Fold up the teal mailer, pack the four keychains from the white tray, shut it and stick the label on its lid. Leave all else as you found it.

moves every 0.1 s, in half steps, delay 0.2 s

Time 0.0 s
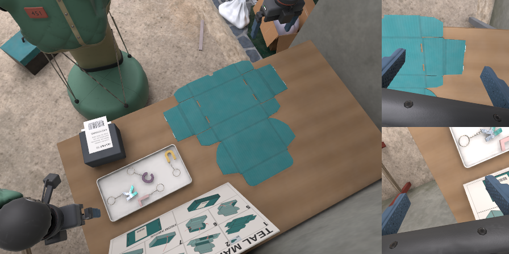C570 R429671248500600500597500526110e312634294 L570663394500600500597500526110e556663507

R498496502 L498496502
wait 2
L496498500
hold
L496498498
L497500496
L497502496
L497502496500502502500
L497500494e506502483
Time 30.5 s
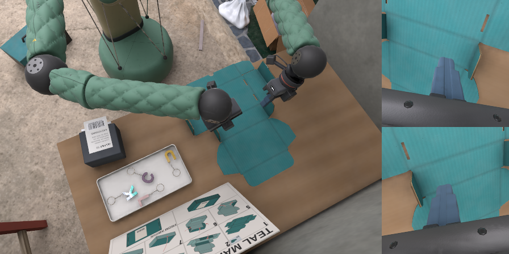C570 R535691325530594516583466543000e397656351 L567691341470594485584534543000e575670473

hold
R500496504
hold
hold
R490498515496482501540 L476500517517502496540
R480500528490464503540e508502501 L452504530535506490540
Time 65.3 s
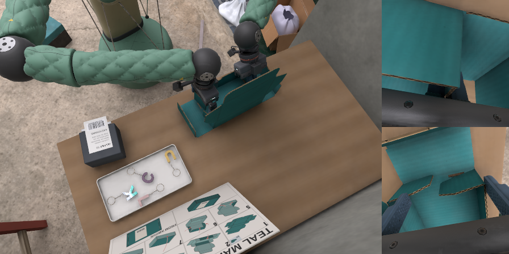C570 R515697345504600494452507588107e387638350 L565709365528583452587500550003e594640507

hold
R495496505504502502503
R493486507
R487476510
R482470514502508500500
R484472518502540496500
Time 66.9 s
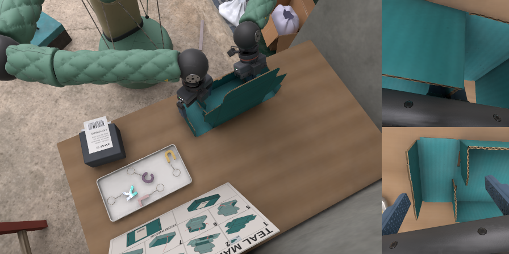C570 R510694338510599493579496561109e378637349 L565709365528583452587500550002e594639508

R502556500
R502544502
R503534504
R507522507
R515512510
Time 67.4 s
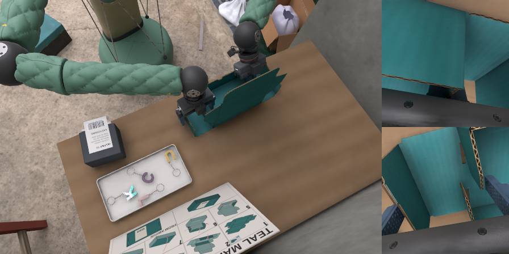C570 R511709336510599492586495550109e379643349 L565709365528583452587500550002e594639508

R517502512
R517500512
R511490507500500498500
R509478507
R511466509e514492502
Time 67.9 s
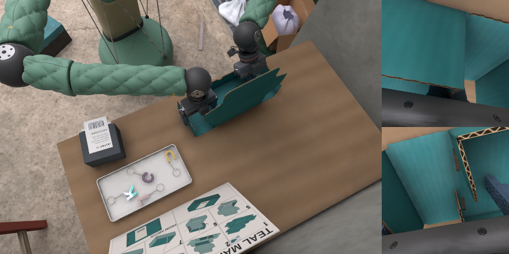C570 R513710338509599491587497550110e383644349 L565709365528583452587500550002e594639508

R515460512e512488503
R518454514503498492500e514494502
R522456517508498487500e502504500 L500520502
R524452517511496479500e496512498
R518462514515496476500e484524496
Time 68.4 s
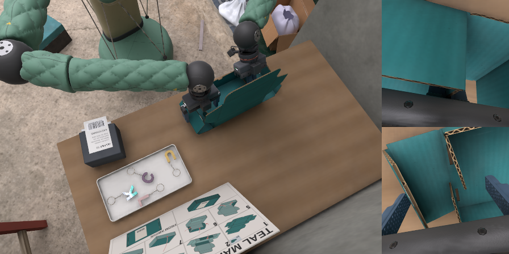C570 R515701339512599493586494550110e383640349 L565709365528583451587500549003e594639508

R496474500518496468500e446536493
R468488482521496464500
R455508476523494461500
R460524479523494459500
R490526497518496468500
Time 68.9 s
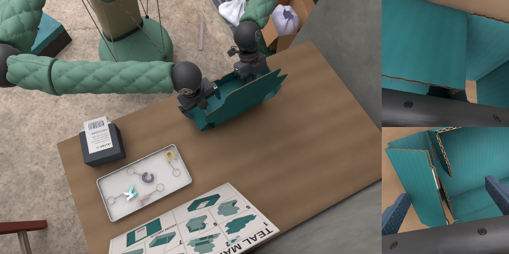C570 R514695338537593508579464550109e365649348 L565709365527583451587500549002e594640508

R520512515513496477500
R537490525508498487500
R534474522e531498498
R532470522
R530472520
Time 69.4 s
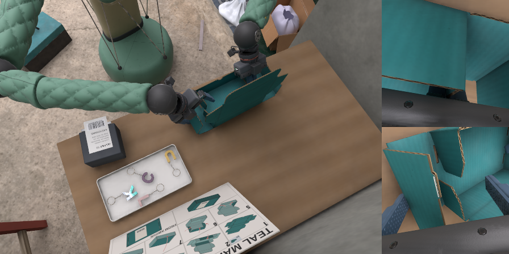C570 R515698339556580520567442546110e360658348 L565709365528583452587500549002e594640508

R526478517
R522482517
R513490510
R505494505
hold
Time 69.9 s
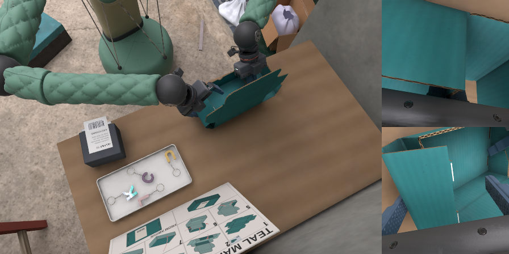C570 R522692343556580520567442547110e366656348 L565709365527583452587500549002e594640508

hold
R500498502500500500460
R500498502500500500460
R501498504500498500460
R501496504500498498479
R500496502
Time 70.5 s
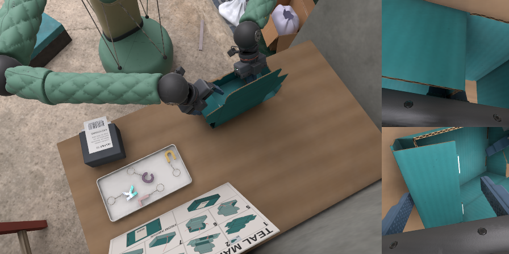C570 R522693343556581520567442547076e366656348 L565709365527583451587500549002e594640508

hold
R500502502488490502500
R500508502465468506500
R501512504446456509500e532478500
R500512502440456513500e536466500
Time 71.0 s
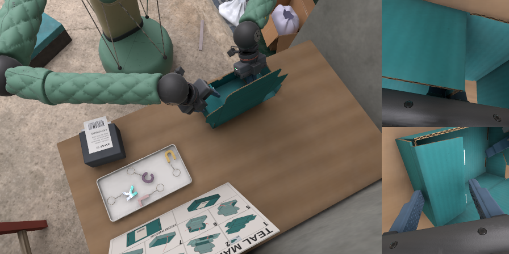C570 R522693343552583517562449560066e368655348 L565709365528583452587500550002e594640508

R498508500439464519500e536454502
R498506498439478525500
R500500500442490525500
R502494500449496524500
R500494498457488521500
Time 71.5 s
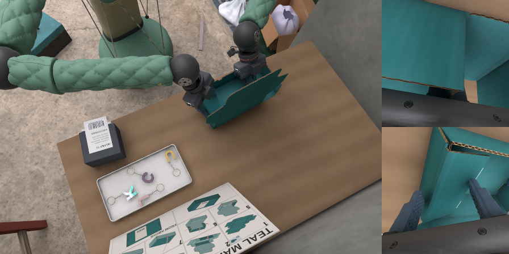C570 R521696343535592481546501589066e376642349 L565709365528583451587500550002e594640508

R498496498466472518500e528474505
R497502496472456517500
R495508493478444515500
R495518493484450512500
R499528496491468507500e500512498
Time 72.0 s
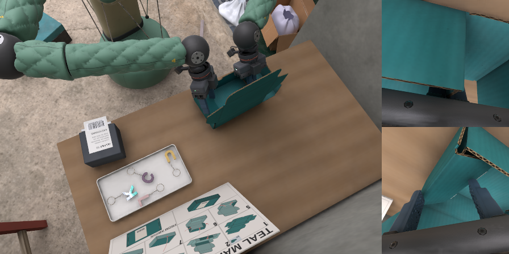C570 R521695342529588462521533592066e379635350 L565709365528583452587500550002e594640507

R500536498495484505500
R504542499499492506500
R506544497
R504544497
hold
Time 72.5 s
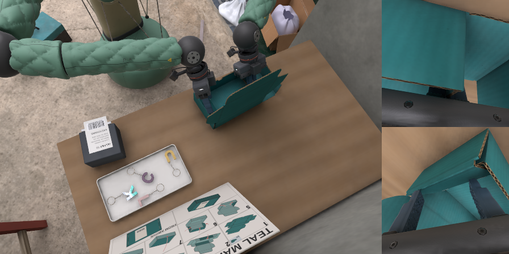C570 R522696343534585460500542591067e379634350 L565709365528583452587500550002e594640507

hold
hold
hold
hold
R498540500514500500500
